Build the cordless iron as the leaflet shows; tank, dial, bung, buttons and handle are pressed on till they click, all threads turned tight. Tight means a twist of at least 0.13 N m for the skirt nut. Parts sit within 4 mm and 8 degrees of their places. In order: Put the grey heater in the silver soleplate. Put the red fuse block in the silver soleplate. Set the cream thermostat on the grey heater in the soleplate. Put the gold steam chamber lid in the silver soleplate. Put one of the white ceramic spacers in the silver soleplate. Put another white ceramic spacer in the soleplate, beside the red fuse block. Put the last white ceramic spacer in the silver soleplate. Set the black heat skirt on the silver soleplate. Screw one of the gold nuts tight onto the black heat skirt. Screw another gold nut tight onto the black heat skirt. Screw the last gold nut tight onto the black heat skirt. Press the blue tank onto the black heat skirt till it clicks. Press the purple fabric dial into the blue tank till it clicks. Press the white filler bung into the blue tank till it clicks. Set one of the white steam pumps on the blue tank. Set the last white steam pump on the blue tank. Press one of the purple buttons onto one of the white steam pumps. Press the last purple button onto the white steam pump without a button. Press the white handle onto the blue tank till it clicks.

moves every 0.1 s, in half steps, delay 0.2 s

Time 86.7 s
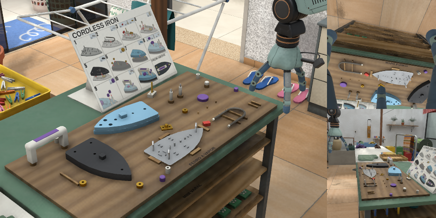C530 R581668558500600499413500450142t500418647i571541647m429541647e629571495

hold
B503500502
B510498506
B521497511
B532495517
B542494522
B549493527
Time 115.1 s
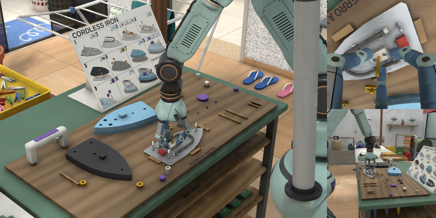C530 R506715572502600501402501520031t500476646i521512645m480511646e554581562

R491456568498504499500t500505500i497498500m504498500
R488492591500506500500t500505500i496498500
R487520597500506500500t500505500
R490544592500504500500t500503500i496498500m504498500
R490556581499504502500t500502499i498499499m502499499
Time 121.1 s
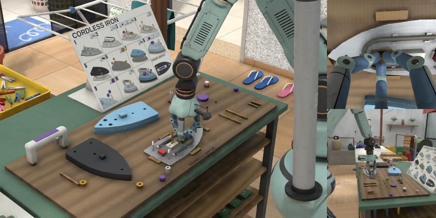C530 R515719583498600504404499473006t500489646i510504646m490505646e557580567

Rt500503499i497498499m503498499
Rt500499500i501501500m499501500
Rt500497500i503502500m497502500
Rt500496500i503502500m496502500
Rt500496500m497501500
Ri502501500
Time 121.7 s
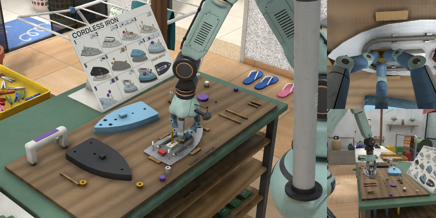C530 R515719583498600504404499473011t500487646i513505646m488507646e557580567

hold
Rt500498500
R500500500
R500496500t500496500i502502500m498501500
R500474500m498502500
R500454509500502500500t500498501i502502501
R508454545500504500500i501502501
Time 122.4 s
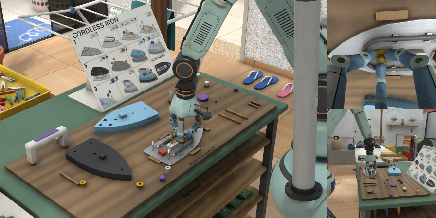C530 R516718583499600504404500473019t500481646i515507646m485508646e559579566

R515466585498504499500
R516478606m499500500
R517486610500502500500
R518490611500504500500
R518494611501504498500
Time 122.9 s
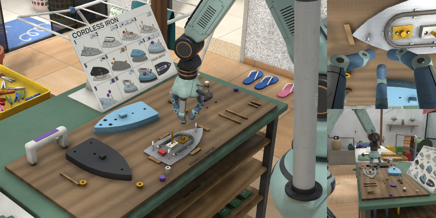C530 R518709598498600502403499475022t500480647i516509647m484510647e565577570

R518496613501504498500
R518498613
R518500613501504498500
R518502611
R518502611500502500500
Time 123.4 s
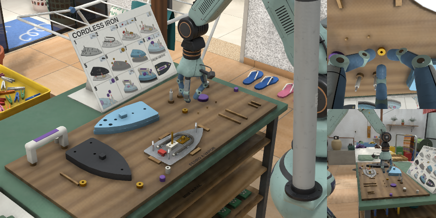C530 R522707628499600501402499478023t500480647i516509647m483510647e565582583

R518502611500504500500
R518504611
R517506610501504498500
R518510613
R518512611500504500500
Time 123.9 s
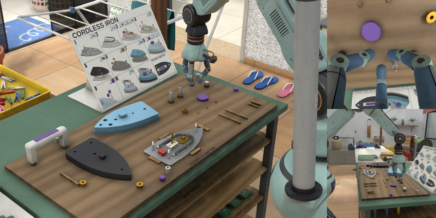C530 R527708658499600500402499481023t500480647i516510647m483510647e565593599

R517514608
R516516606502502501500
R513520584503502499500
R510520561501504498500
R503512532
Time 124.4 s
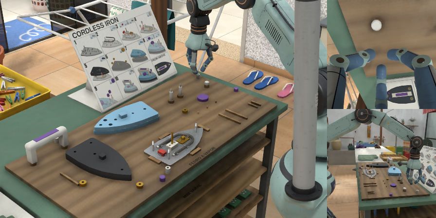C530 R532711688500600499401500484023t500480647i516510647m483510647e566614617

R501506512502500501500
R500500500
hold
R498502499
R498514499
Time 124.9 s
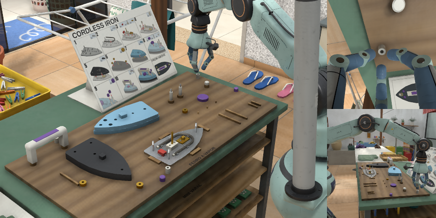C530 R533714697500600499401500485023t500480647i516510647m483510647e567623622

R499528497
R501534498
R500530500
R500518500
R500506500
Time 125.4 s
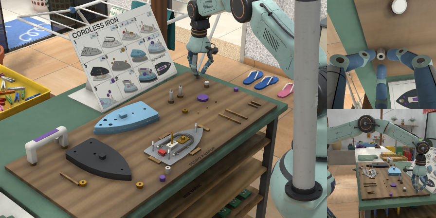C530 R533719696500600499401500485023t500480647i516510647m483510647e566626623

hold
Rt500506500i496498500m504498500
hold
Rt500506500i496497500m504498500
Rt500506500i495497500m505498500
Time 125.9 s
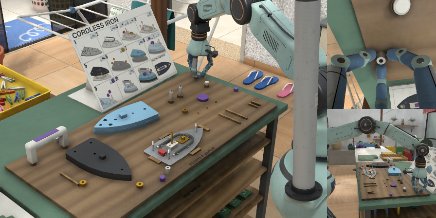C530 R533721696500600499401500485019t500483647i515509647m484509647e566626623

Rt500506500m504498500
Rt500502499i498499499m501499499
Rt500505497i493496496m506496496
Rt500509494i488493492m511493492
Rt500511494i486491491m514492492
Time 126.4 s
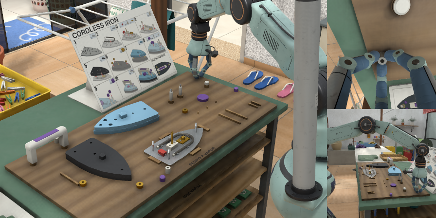C530 R533721696500600500401500485012t500488648i512507647m487508647e566626623

hold
hold
R500480491
R498460475
R496454446
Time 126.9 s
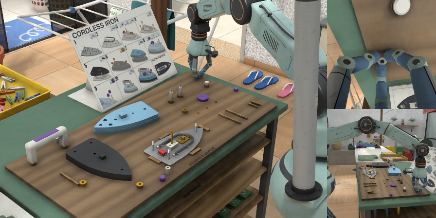C530 R533721696500600499401500485009t500489646i511507646m489506646e566626623

R494460416
R490468399
R491476393
R493484394
R493488394m512494494
